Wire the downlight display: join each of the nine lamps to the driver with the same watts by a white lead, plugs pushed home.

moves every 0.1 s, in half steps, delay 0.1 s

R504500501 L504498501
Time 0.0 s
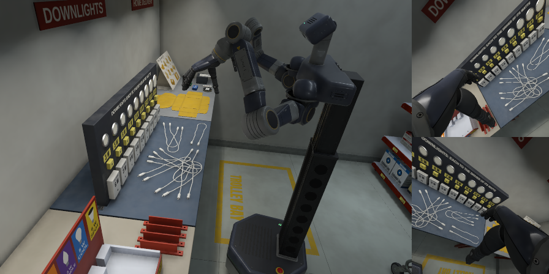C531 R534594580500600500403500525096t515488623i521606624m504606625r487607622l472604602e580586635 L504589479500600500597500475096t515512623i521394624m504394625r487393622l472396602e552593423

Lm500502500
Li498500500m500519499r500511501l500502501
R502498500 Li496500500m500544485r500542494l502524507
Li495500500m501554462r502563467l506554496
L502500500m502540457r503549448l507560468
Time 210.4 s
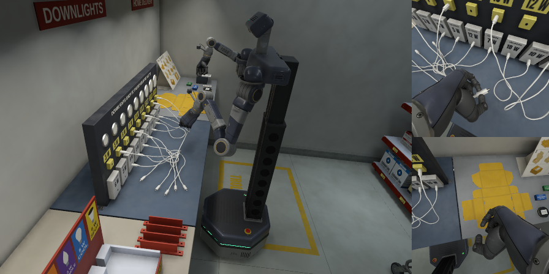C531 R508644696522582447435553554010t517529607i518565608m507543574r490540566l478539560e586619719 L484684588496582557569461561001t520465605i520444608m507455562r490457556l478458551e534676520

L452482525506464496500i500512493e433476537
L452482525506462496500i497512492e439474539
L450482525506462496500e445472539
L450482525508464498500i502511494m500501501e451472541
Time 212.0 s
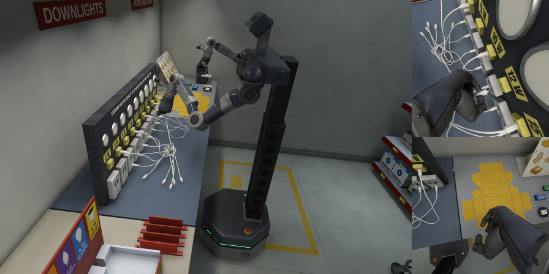C531 R508644696522582447435553554010t517529607i518565608m507543574r490540566l478539560e586619719 L443675604459576551508447585000t517465606i519444608m507455563r490457556l478458551e505658545

hold
hold
L492500498500500498500
L480500498500500496500
L476502498
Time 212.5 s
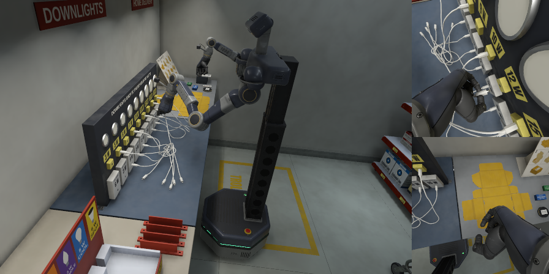C531 R508644696522582447435553554010t517529607i518565608m507543574r490540566l478539560e586619719 L441675604459576551507447585000t517465606i519444608m507455563r490457556l478458551e504656546

L476502498500500498500
L482500498
L488498500
L490498500500500500500
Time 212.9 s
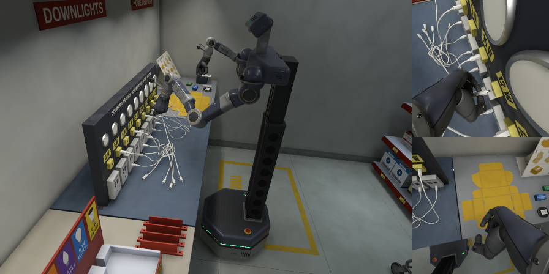C531 R508644696522582447435553554010t517529607i518565608m507543574r490540566l478539560e586619719 L437676604461577551506447585000t517465606i519444608m507455563r490457556l478458551e503654547

L492498498
hold
L500498498t503484491i504516490l501500500
Lt503481489i504518488
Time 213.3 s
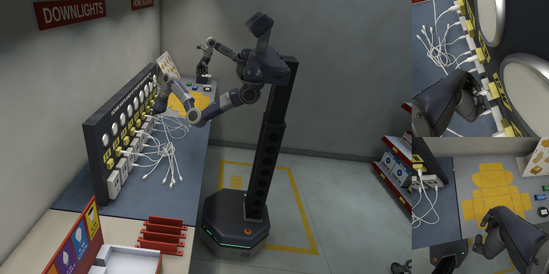C531 R508644696522582447435553554010t517529607i518565608m507543574r490540566l478539560e586619719 L435676604461577551506447585000t517465606i519444608m507455563r490457556l478458551e502654547

Lt504479487i505520486
Lt504475483i505523482
L500496498t505473481i506525480
L498492498
L498490498
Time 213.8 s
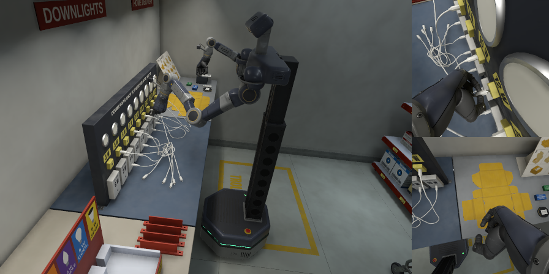C531 R508644696522582447435553554010t517529607i518565608m507543574r490540566l478539560e586619719 L435675604461577551506447585000t517464606i519443608m507455563r490457556l478458551e502653548

L498490498
hold
hold
L496494496
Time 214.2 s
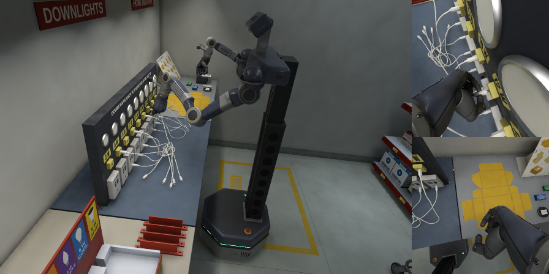C531 R508644696522582447435553554010t517529607i518565608m507543574r490540566l478539560e586619719 L435675604461577551506447585000t516463606i518443608m507455563r490457556l478458551e502653548

L496496496
L496496496
L494496500
L492496500
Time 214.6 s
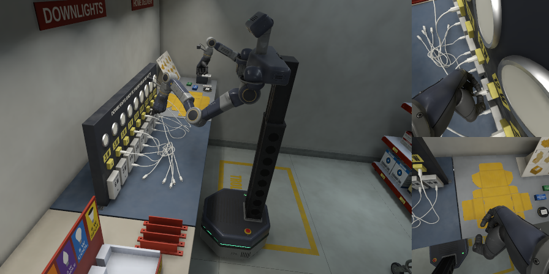C531 R508644696522582447435553554010t517529607i518565608m507543574r490540566l478539560e586619719 L435675604461577551506447585000t516463606i518443608m507455563r490457556l478458551e502653548

L492492502
L490490500
L488490498
L484490498
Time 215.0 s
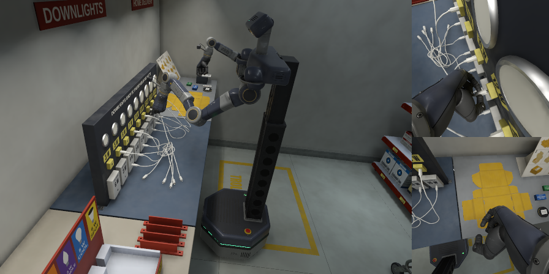C531 R508643696522582447435553554010t517529607i518565608m507543574r490540566l478539560e586619719 L434675604462577551506447585000t515463606i518443608m507455563r490457556l478458551e502652548

L480490498
L478490500
L478490502t507474480i507527478
L480488502
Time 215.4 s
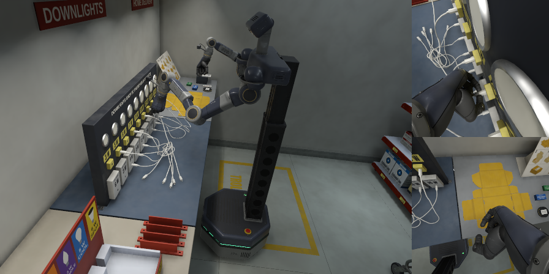C531 R509643696522582447435553554010t517529607i518565608m507543574r490540566l478539560e586619719 L433674604462577550506447585000t514462606i518442608m507455563r490457556l478458551e501651549

L482488504
L486490502
L490492500
hold
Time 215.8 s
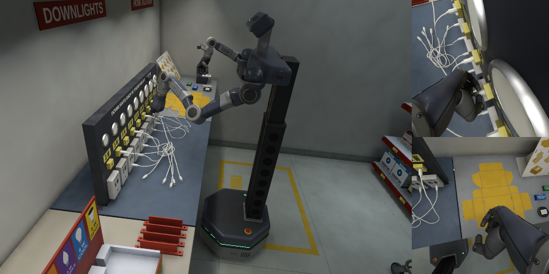C531 R509643696522582447435553554010t517529607i518565608m507543574r490540566l478539560e586619719 L432674604462577550505447585000t514462605i518441609m507455563r490457556l478458551e501651550

hold
hold
R496508486502504502500t499492501i499507499 L494496498t507477483i506527480r500500501
R492520470502508504500t498485503i498515503 L500498498t506487493i504516489m500501504r500501502l501502502
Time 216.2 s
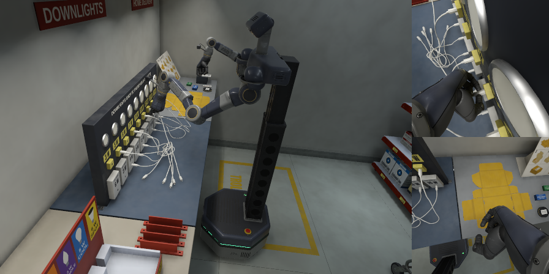C531 R508644695521582447435552555013t517527607i517567608m507543574r490540566l478539560e586619719 L432674604461577550506447585000t514462605i518441609m507455563r490457556l478458551e501651549

R487536450504516508500t497483510i497521515 Lt504502500i500501497m500502508r500502506l500501504
R481548434506524512500t499483516i499519517 Lt503509501i499494499m500500507r500503507l501502508
R477558422508528512500t503487513 Lt503510502i499493500m500499505r500501508l500501506
R477562416508528514500t501493506e474526498 L502496498i499494500m499499503
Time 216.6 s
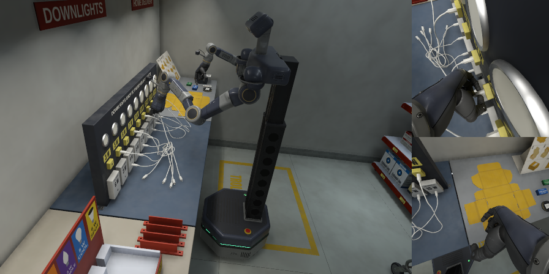C531 R503655682507585448442546567047t516505623i515592625m507543574r490540566l478539560e584626718 L432674605461577551506447585008t517469606i518437607m507456571r490460564l479461558e501651549

R477562414508528514500t499497501 L510488492t501502500i500498500m500500503r500500502l500500502
R477560414510530514500t500499501 L520478484500500498500t500500499m500500502
R477560414510530514500t499499500 L544474473t500499499e504508478
R475562414510528514500 L569472463500502498500m500500501e513520466
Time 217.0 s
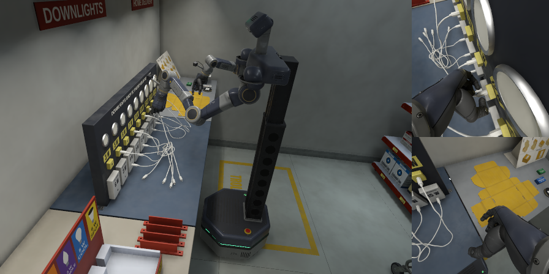C531 R497669664488588455453535581050t516502625i516592626m507543574r490540566l478539560e571632718 L437670602461577551506447585011t518472606i518434607m506456574r490460566l479461560e502652546

R475562414512528512500 L577472449498510498500e519530456
R475560414512530512500 L571474435498516498500e511516430
R475558420512528512500 L559476419500524496500e504490392
R479552426512524510500 L550476405500530494500e508476374
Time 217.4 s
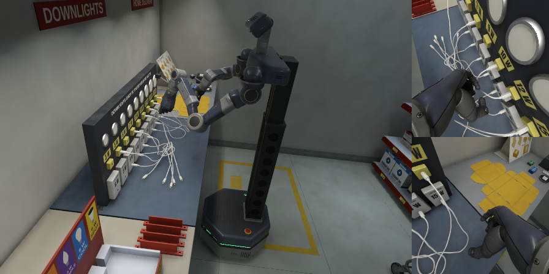C531 R490683646472590466468525592050t515502624i516592626m507543574r490540566l478539560e544642708 L451665589468578554515448584011t518471606i518434607m506456574r490460566l479461560e504655531

R485540442508518508500 L548474399498532494500e520476378
R493524464506512506500 L548474399498534494500e532480389
R498510484502508502500 L548474401498534494500e542474391
L548472401498532496500e552462387
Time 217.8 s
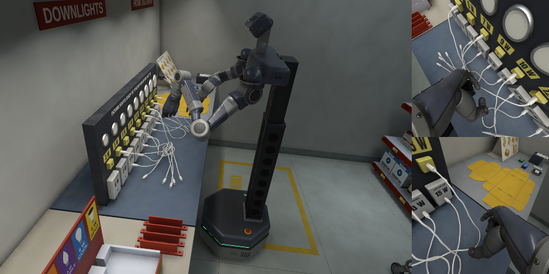C531 R488689638465590474477519595050t515502624i516592626m507543574r490540566l478539560e533648697 L462659567485579559533447579011t518471606i518434607m506456574r490460566l479461560e511650506

R502500500500500500500 L546472401498532496500e562448385
L546474401498532494500e574440391
L546474401498532494500e584434401
L544474403498532496500e593430412
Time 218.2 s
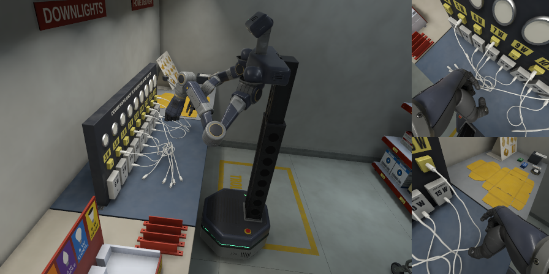C531 R488689637465590474477519596050t515502624i516592626m507543574r490540566l478539560e533648697 L472654545502580560549447569011t518471606i518434607m506456574r490460566l479461560e527638482

L544474403496534496500e599428426
L546474403496534496500e605424440
L546474403498532496500e597440460
R502500502 L544474405498530498500e582466477
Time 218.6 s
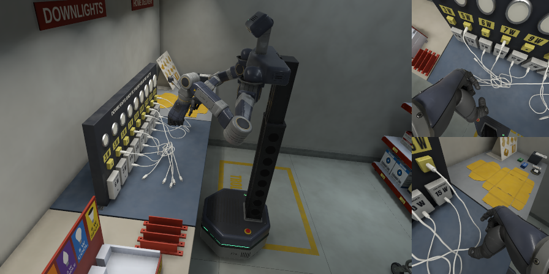C531 R488689637465590474477519595050t515502624i516592626m507543574r490540566l478539560e533648697 L482649524518581556563447557011t518471606i518434607m506456574r490460566l479461560e549623469

L542474409496530498500e572466485
L539478417496528498500e560468491
L531484439496522498500e536482497
L521488462498516498500e520494498
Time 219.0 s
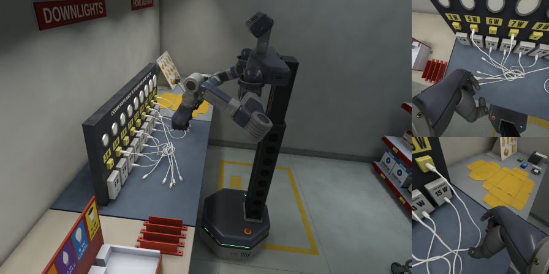C531 R488689637465590474477519596050t515502624i516592626m507543574r490540566l478539560e533648697 L490644506530582549572447545011t518471606i518434607m506456574r490460566l479461560e562618466

L510492482e506498500
hold
hold
hold
hold
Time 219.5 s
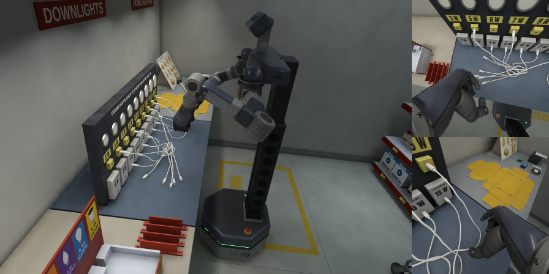C531 R488689637465590474477519596050t515502624i516592626m507543574r490540566l478539560e533648697 L491643503532582548573447542011t518471606i518434607m506456574r490460566l479461560e563618466

hold
R502498502
R502498504 L502498504
hold
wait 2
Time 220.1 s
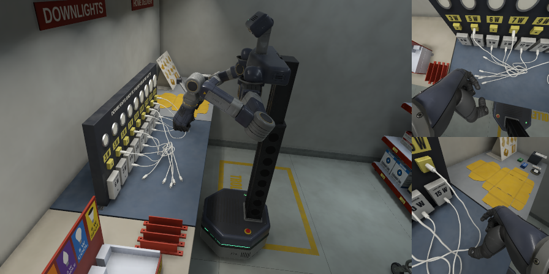C531 R488689638465590474477519595050t515502624i516592626m507543574r490540566l478539560e533648698 L491643504532582548573447542011t518471606i518434607m506456574r490460566l479461560e563618466

B500501500
B499506500
B498512500
B497519500
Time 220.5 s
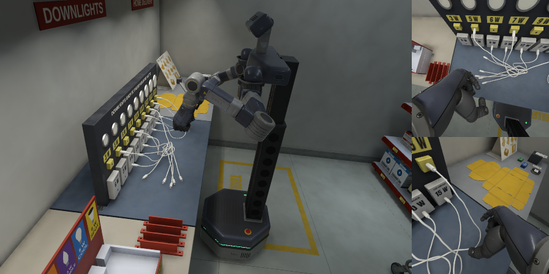C531 R488689636465590474477519595050t515502624i516592626m507543574r490540566l478539560e533648695 L491643502532582548573447543011t518471606i518434607m506456574r490460566l479461560e563618464

L504502494 B496526500
B495532500
B495537500
B494542500
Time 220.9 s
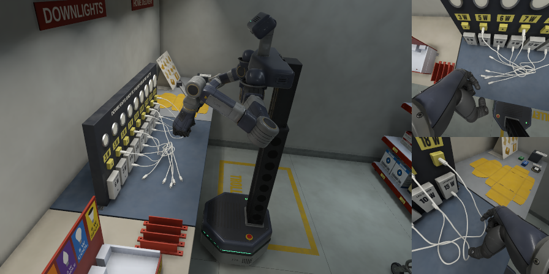C531 R489689622465590474477519595050t515502624i516592626m507543574r490540566l478539560e534648682 L492643488532582548573447542011t518471606i518434607m506456574r490460566l479461560e564618451

B493547500
B492552499
B492556499
B491559500
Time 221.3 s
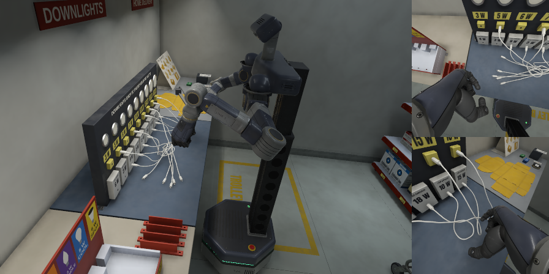C531 R490689600465590474477519596050t515502624i516592626m507543574r490540566l478539560e536648659 L493643466532582548573447542011t518471606i518434607m506456574r490460566l479461560e565618428

B491561500
B491564500
B490566500
B490567500
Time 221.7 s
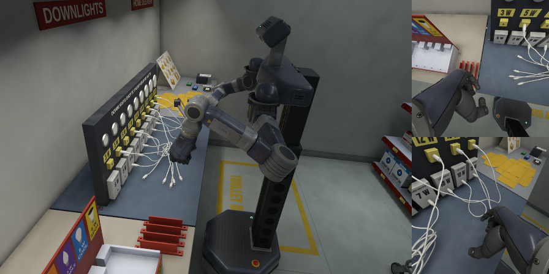C531 R492689572465590474477519596050t515502624i516592626m507543574r490540566l478539560e537648631 L495643438532582548573447542011t518471606i518434607m506456574r490460566l479461560e567618400

B490567500
B490567500
B490566499
B490564499
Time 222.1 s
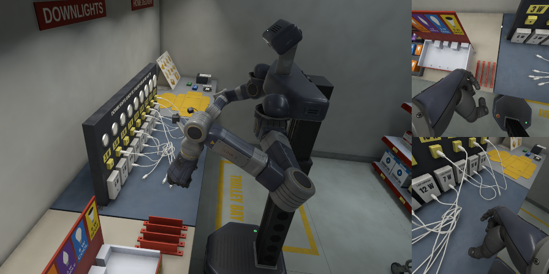C531 R493689542465590474477519596050t515502624i516592626m507543574r490540566l478539560e539648602 L497644408532582548573447542011t518471606i518434607m506456574r490460566l479461560e569618370

B491561500
B491559500
B492556500
B492552500
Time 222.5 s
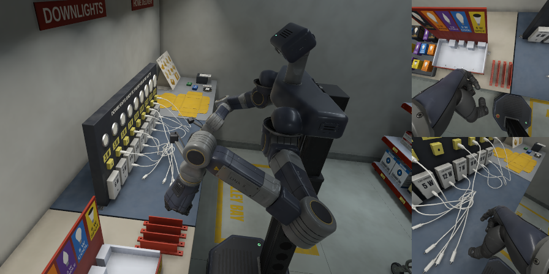C531 R495689516465590474477519596050t515502624i516592626m507543574r490540566l478539560e541648575 L498644382532582548573447542011t518471606i518434607m506456574r490460566l479461560e570618344

B493547500
B494543500
B495537500
B495531500
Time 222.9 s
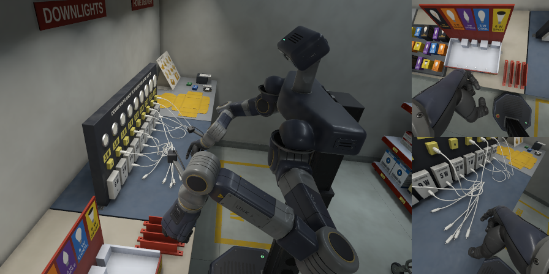C531 R496689496465590474477519596050t515502624i516592626m507543574r490540566l478539560e542647556 L499644362532582548573447542011t518471606i518434607m506456574r490460566l479461560e571618325

B496526500
B497520500
B498513500
B499506500
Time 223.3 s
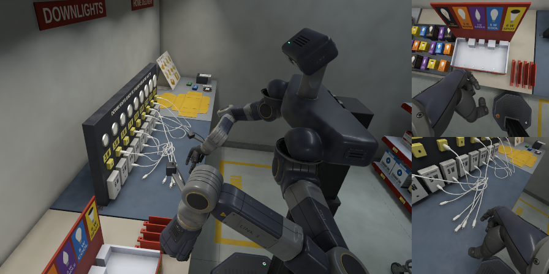C531 R497689487465590474477519596050t515502624i516592626m507543574r490540566l478539560e543647547 L500644353532582548573447542011t518471606i518434607m506456574r490460566l479461560e572618316

hold
hold
hold
hold
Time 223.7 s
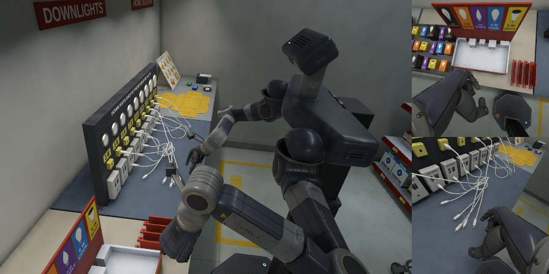C531 R497689488465590474477519596050t515502624i516592626m507543574r490540566l478539560e543647547 L500643354532582548573447542011t518471606i518434607m506456574r490460566l479461560e572618316

hold
hold
hold
hold
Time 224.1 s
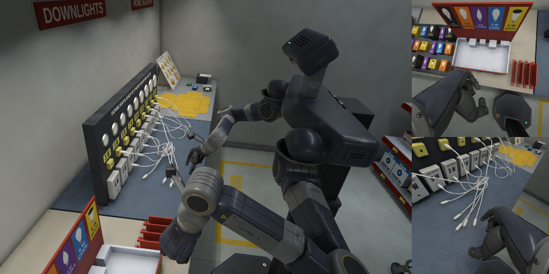C531 R497689487465590474477519596050t515502624i516592626m507543574r490540566l478539560e542648547 L500644353532582548573447542011t518471606i518434607m506456574r490460566l479461560e572618316

R490502504500498500500
R474506506500494500500
R452512509500488500500
R432518515500482500500e498478514
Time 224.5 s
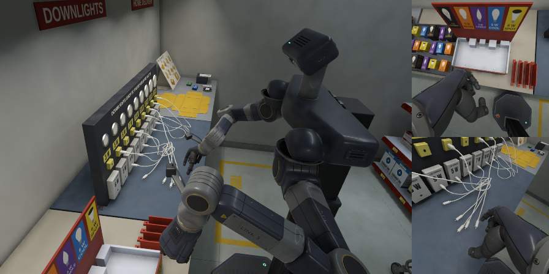C531 R491690488466590473473519594050t515502624i516592626m507543574r490540566l478539560e542646548 L500643353532582548573447542011t518471606i518434607m506456574r490460566l479461560e572618316

R418520517498480502500e494474512
R412522517498478502500e492478506
R408522517500478502500e486482500
R408522519500478502500e482484496
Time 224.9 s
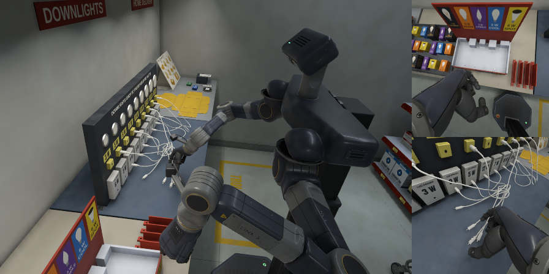C531 R472696491471590467458519589050t515502624i516592626m507543574r490540566l478539560e540641549 L500643353532582548573447542011t518471606i518434607m506456574r490460566l479461560e572618315

R412524517500478500500e480488492
R418526515500478502500e480492488
R430526513498482502500e480496486
R446524511498486502500e482500484
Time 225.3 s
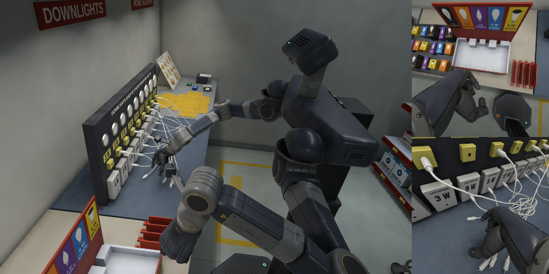C531 R454701494476590463445519581050t515502624i516592626m507543574r490540566l478539560e536639547 L500644353532582548573447542011t518471606i518434607m506456574r490460566l479461560e572618315

R464518508500492502500
R482512504500496502500
R494506502500498500500
hold
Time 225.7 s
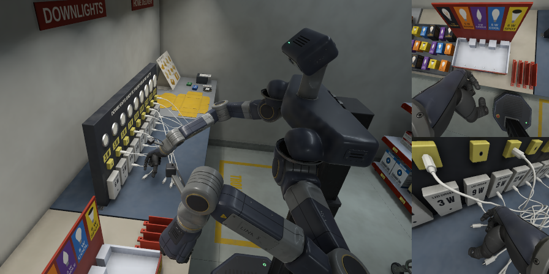C531 R448705495478590462441519579050t515502624i516592626m507543574r490540566l478539560e534640545 L500643353532582548573447542011t518471606i518434607m506456574r490460566l479461560e572618315

hold
hold
R492508494
R482518488
R482526488
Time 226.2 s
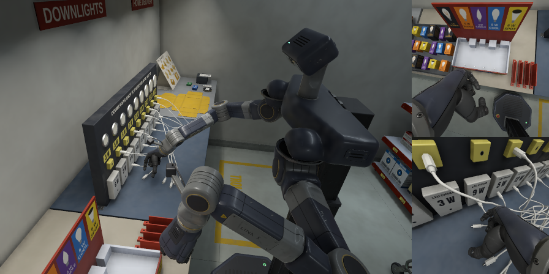C531 R447706494478590462442519579050t515502624i516592626m507543574r490540566l478539560e532641542 L500643353532582548573447542011t518471606i518434607m506456574r490460566l479461560e572618315

R488528492
R496526496
R502520500
R512510498e500502500
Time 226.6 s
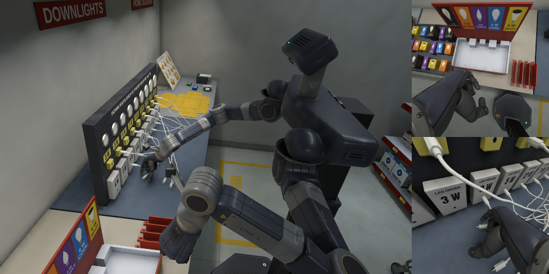C531 R444712492478590462442519579050t515502624i516592626m507543574r490540566l478539560e531643539 L500644353532582548573447542011t518471606i518434607m506456574r490460566l479461560e572618315

R522502490e504500504
R530498486e508504506
R534496484e510504506
R528484488e506498508
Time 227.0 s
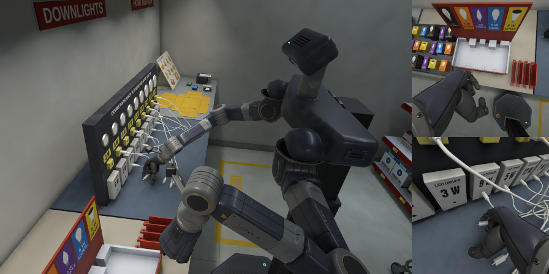C531 R449713490478590462442519579050t515502624i516592626m507543574r490540566l478539560e533644541 L500644353532582548573447542011t518471606i518434607m506456574r490460566l479461560e572618315

R518472494500498502500e504492510
R506474508502488504500
R500482524504480508500
R498492534506472512500
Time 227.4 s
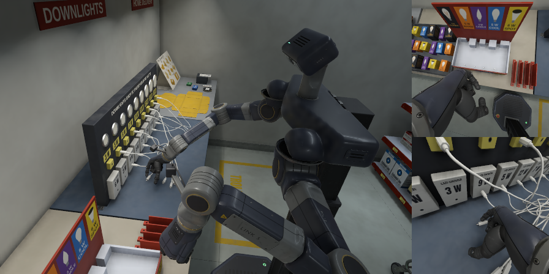C531 R452708490478590462437517576050t515502624i516592626m507543574r490540566l478539560e536642545 L500644353532582548573447542011t518471606i518434607m506456574r490460566l479461560e572618316

R498500538506468514500e532488534
R497506540506466516500e532484534
R500506538506466516500
R500504532504472514500
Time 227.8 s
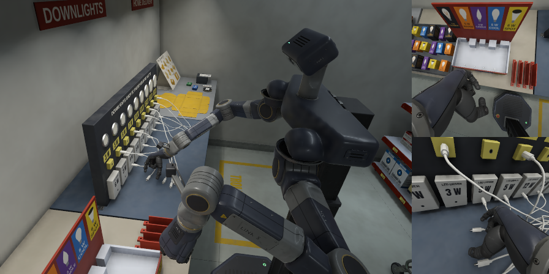C531 R451708498478589461419506559050t515502624i516592626m507543574r490540566l478539560e543639552 L500643353532582548573447542011t518471606i518434607m506456574r490460566l479461560e572618316

R500502524502480510500
R500502514500488506500
hold
hold
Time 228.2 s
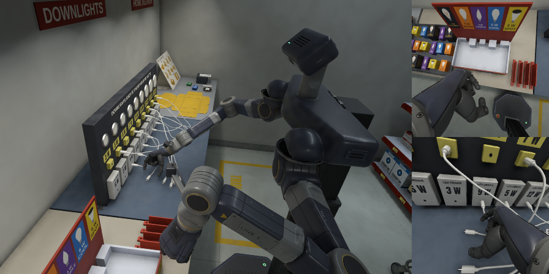C531 R450709502477588459412500547050t515502624i516592626m507543574r490540566l478539560e545638554 L500643353532582548573447542011t518471606i518434607m506456574r490460566l479461560e572618316

hold
R502500498500498500500t500504497i499494493
R500502498500496500500t501511490i500489485
R498504496500494500500t501512483i501489483
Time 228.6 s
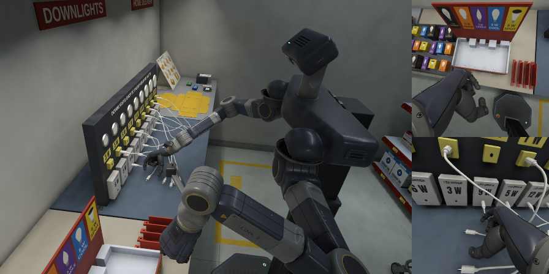C531 R450709502478588458411500546040t516508621i515583618m507543574r490540566l478539560e545638554 L500643353532582548573447542011t518471606i518434607m506456574r490460566l479461560e572618316

R496506494500494500500t500509486i501490489
R496506494500492500500t500509492i501490496
R496506494500492500500t500510497i501489499
R496506494500492500500t501511499i500495500
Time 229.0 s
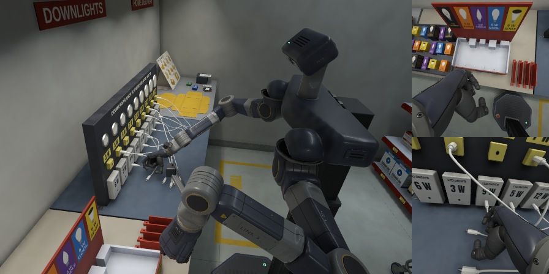C531 R449711500481588457409500541020t516521607i517570608m507543574r490540566l478539560e543636553 L500643353532582548573447542011t518471606i518434607m506456574r490460566l479461560e572618316

R498506494500490500500i501495500
R496506494500492500500t500501499i501494498m500500499r500500499l501501499
R496504494500492500500t500495500i500498500m500500501r500500501l501500500
R496506494500492500500t501500500
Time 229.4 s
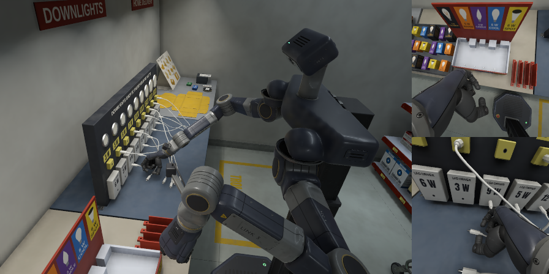C531 R448713499484588456406500535012t517526606i518564607m507543574r490540566l479539559e540634552 L500643353532582548573447542011t518471606i518434607m506456574r490460566l479461560e572618316

R496506494500492500500t501503500r500500501
R498508494498492500500i500499500
R498508496500492500500t500509496i502488495m500500498r500500498l500501498
R498516498t500501500i500500501m500501500r500500499l500501500
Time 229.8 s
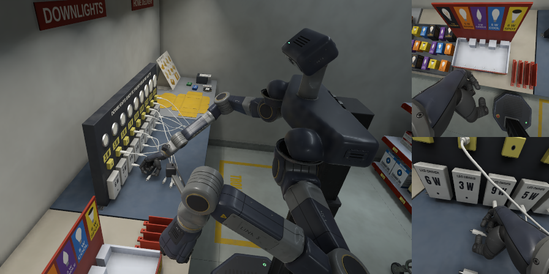C531 R447714497487588455404500529007t518530605i518562606m507543574r490540566l479539559e536631551 L500643353532582548573447542011t518471606i518434607m506456574r490460566l479461560e572618316

R500524498500498500500i500503501
R502524498t500496502i499506502r500500501l500500501
R502518502
R504510502
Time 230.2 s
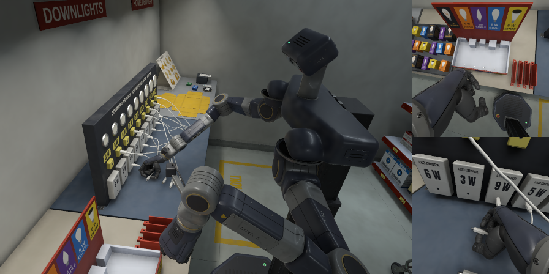C531 R446719497487588455404500528010t518529606i518564608m507544575r490540566l479539560e535634549 L500643353532582548573447542011t518471606i518434607m506456574r490460566l479461560e572618316

hold
R502502500
R502502500
hold
Rt499504501i500497501
Ri500496501
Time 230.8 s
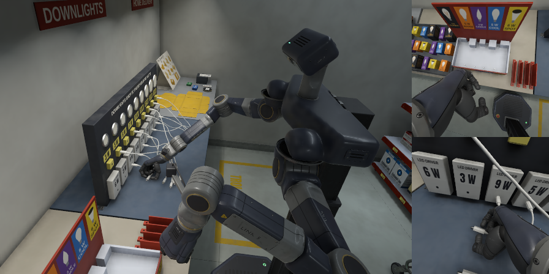C531 R447720497487588455404500528010t518529606i518564607m507544575r490540566l479539560e535634549 L500643353532582548573447542011t518471606i518434607m506456574r490460566l479461560e572618316

Rt500504500i501495500
Rt500503500i501495500
Ri501495500
Rt499502500i500495500
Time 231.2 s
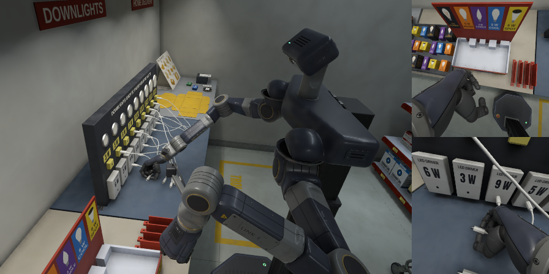C531 R447719497487588455404500528004t518533606i519559608m507544575r490540566l479539560e535634549 L500643353532582548573447542011t518471606i518434607m506456574r490460566l479461560e572618316

Rt500504498i501495498m500499499r500500499l500500499
Rt501516491i503485490m500500497r500500497l500500498
Rt503525483i505477482m500500497l501500497
Rt503527482i505476481m500500497r500500497
